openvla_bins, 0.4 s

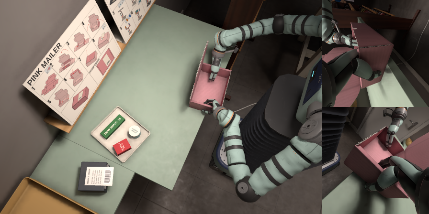R 278 -172 1347, 0 37 93, -35 87 -34, 44, tips 13 11 105, 18 68 106, 3 67 105. L 214 9 1257, -63 17 76, -27 87 -42, 6, tips 10 -31 103, 18 -49 105, 4 -50 104. Base. Camera 1178, 1 -40 -92

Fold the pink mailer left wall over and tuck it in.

128 128 128 128 128 128 135 128 128 128 128 127 128 128 128 128 129 130 132 136 119 132 1 129 129 129 127 129 128 128 126 129 128 128 128
